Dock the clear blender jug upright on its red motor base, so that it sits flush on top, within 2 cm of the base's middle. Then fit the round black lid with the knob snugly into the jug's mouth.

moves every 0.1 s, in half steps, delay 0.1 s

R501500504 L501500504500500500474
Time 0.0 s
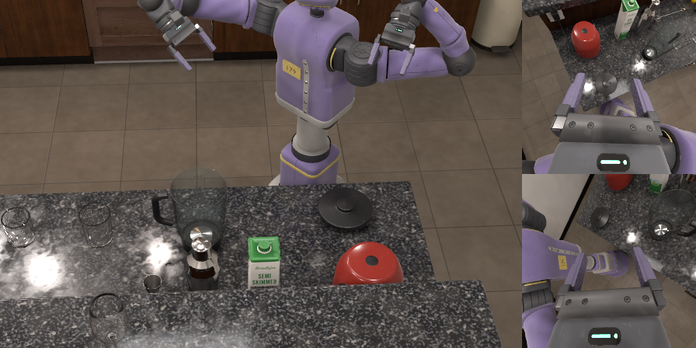C546 R473799636564563456429528435068e458800701 L581793621465561429409498542068e632808652

L491504491502504500500e500498498
L476514473504508501500e499500492
L460526455508514503500e494502469
L446534442510518503500e489504445
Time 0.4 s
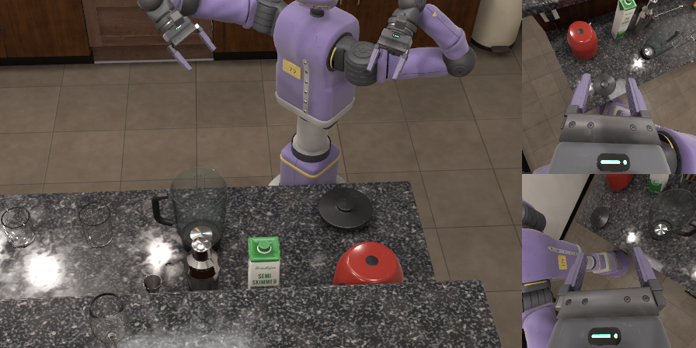C546 R473799636564563456429528435068e457800701 L575797615460563433412495548042e632808649

L436540438510520503500e481506430
R502498502 L428544439510518503500e474506425
L423546445508516501500e469502427
L422546453506514501500e463506428
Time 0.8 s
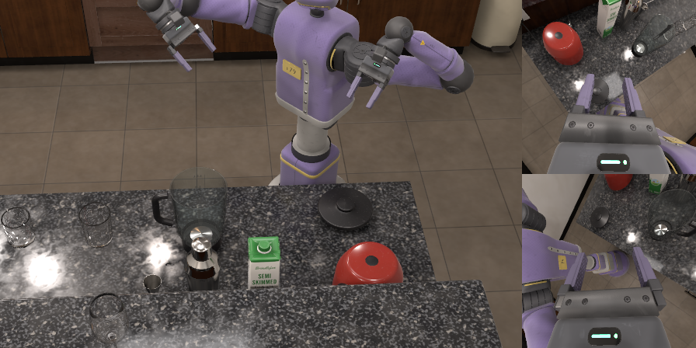C546 R473799635564563456429528436068e458800701 L560807601451568445420490559042e627809633

L418548460504512501500
L415548464504508499500
L413548467504506499500e409560401
L411550469502506500500e408558423
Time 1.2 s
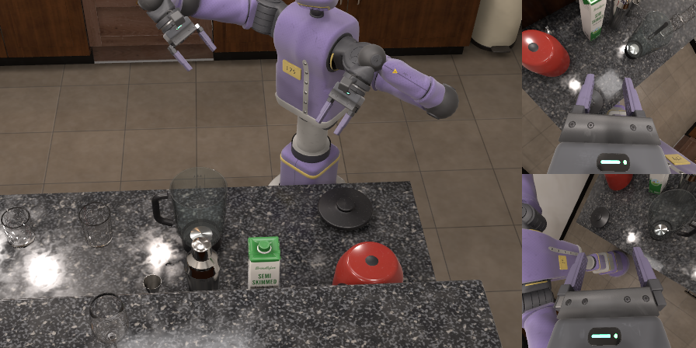C546 R473799636564563456429528436068e458800701 L541817591448570452424487564042e612817614

L410550477502504498500
L411548481502502498500
L409548481499502496500
L409550481499502496500
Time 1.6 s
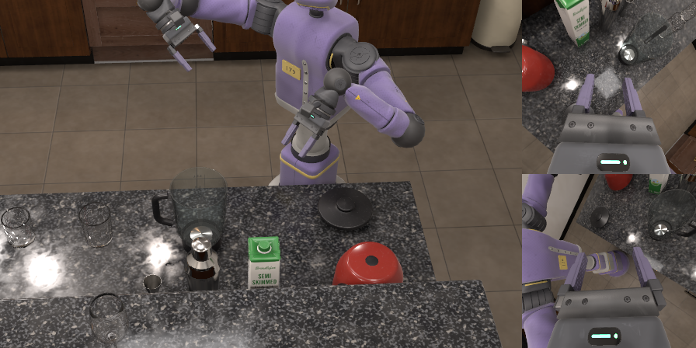C546 R473799636564563456429528436068e457800701 L521829585448572454426488566042e592826603

L409548481501502496500
L411548481501500496500
L411550483501500496500
L415550482499500494500
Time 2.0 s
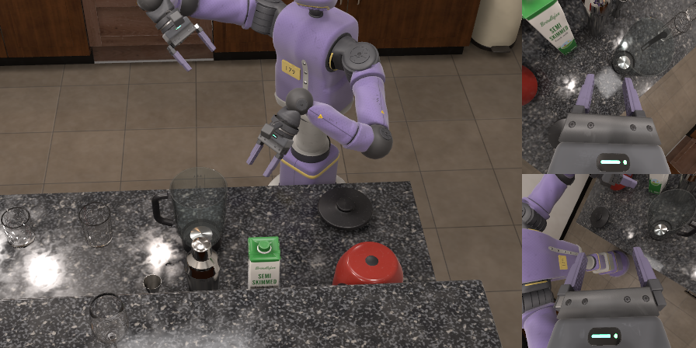C546 R473799636564563456429528436068e457800702 L501840580451575456426490566042e574832602

L429544483499500496500
L450534486500500498500
L473520493
L492508499
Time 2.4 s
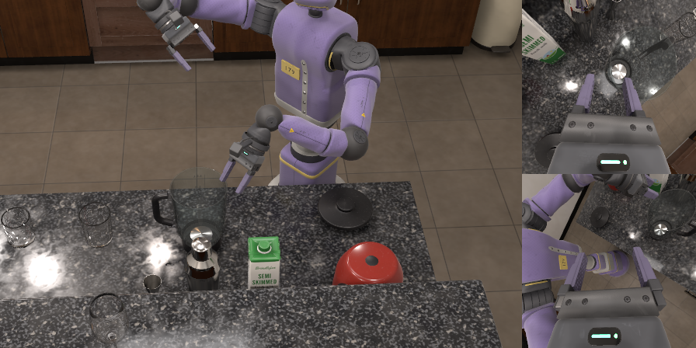C546 R472799636564563456429528435068e457800702 L489848577453577456425492566042e563834603

hold
hold
hold
hold
hold
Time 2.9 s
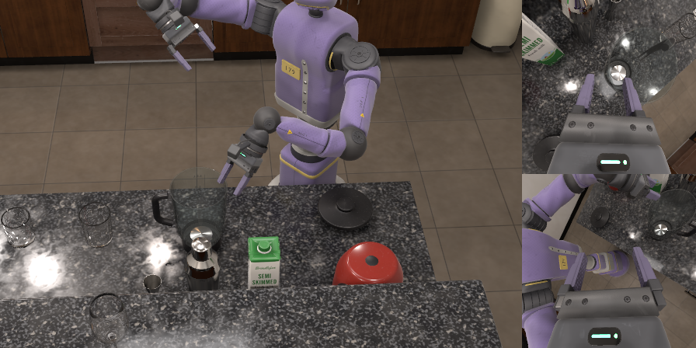C546 R472799636564563456429528435068e457800702 L489848577453576456425492566042e563834603

L502496504
hold
hold
L502502502
L493516495
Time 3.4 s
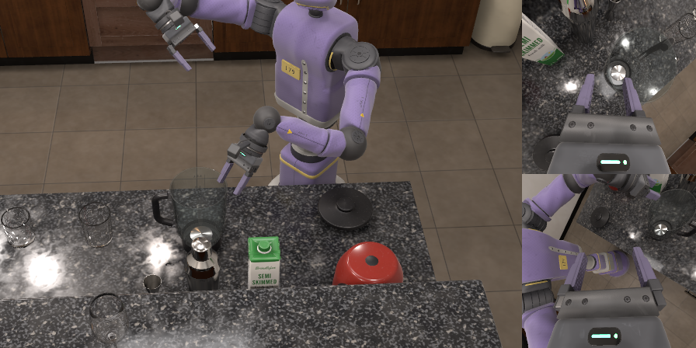C546 R472799636564563456429528435068e457800702 L489848577452576456425492566042e563834603

L482534486
L475544481
L475546479
L480540482
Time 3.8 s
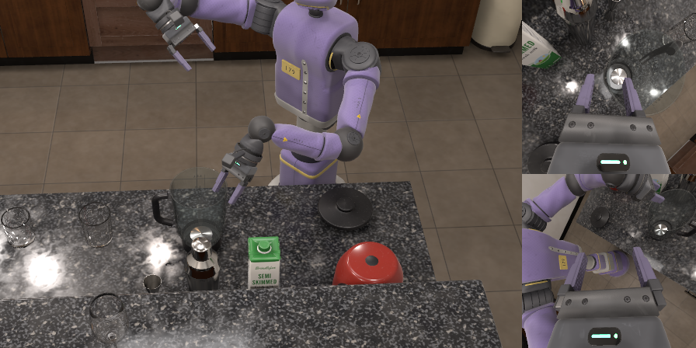C546 R472799636564563456429528435068e457800702 L484856573453577456425491566042e559837605

L484530488
L493514495
hold
hold
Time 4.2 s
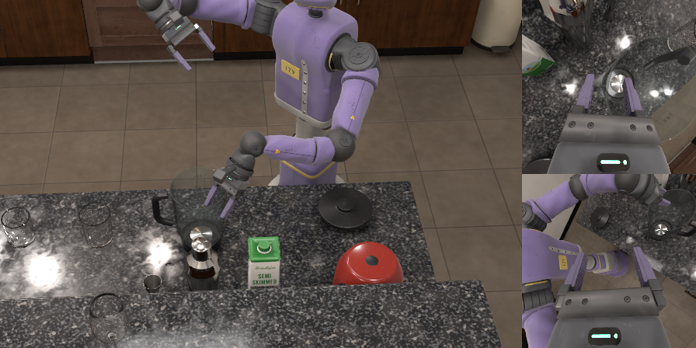C546 R472799636564563456429528435068e457800702 L481862571452576456425492566042e557838606

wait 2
L502500502500500500460
L502500502500500500460
L504498503500500500461
hold
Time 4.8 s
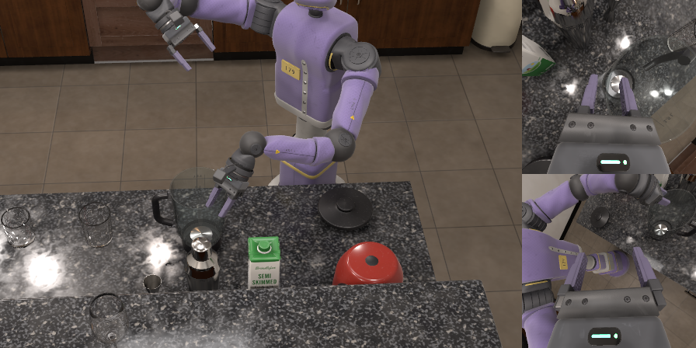C546 R472799636564563456429528435068e457800702 L481862571453576456425492566018e557838606

hold
L502498502
L502488502
L502472502
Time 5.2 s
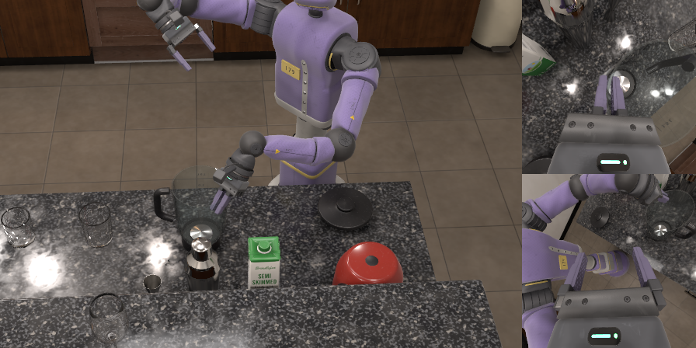C546 R472799636564563456429528435068e457800702 L481862571453577456425492566007e557838606

L502454504
L503442508
L503450506
L502474504
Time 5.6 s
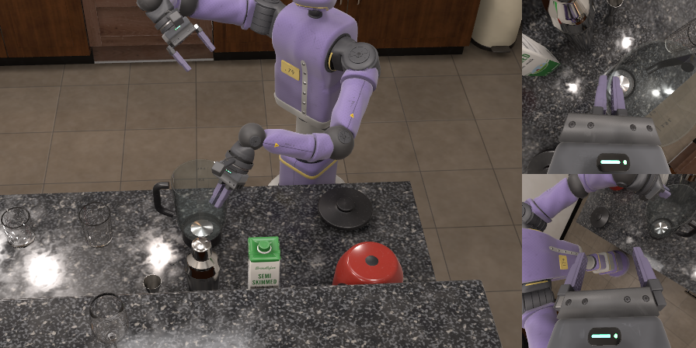C546 R472799636564563456429528435068e457800702 L481853571454577456425493566007e556833605

hold
hold
hold
L516480502
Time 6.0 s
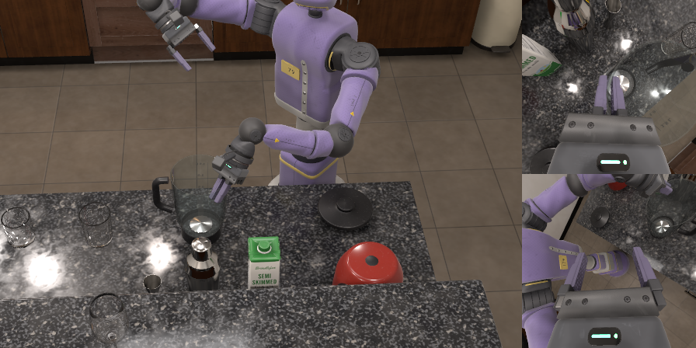C546 R472799636564563456429528435068e457800702 L481852570454577456425493566007e556833605

L532464498503496506500
L551452491503492506500
L569446487502488504500
L582444482501486504500
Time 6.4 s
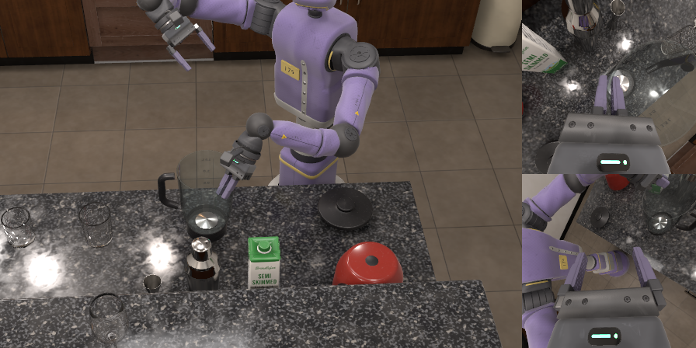C546 R472799636564563456429528435068e457800702 L489845569455577455423492564007e563830602

L590442481501486504500
L594440480501484504500
L592440480501482504500
L593442482501482504500
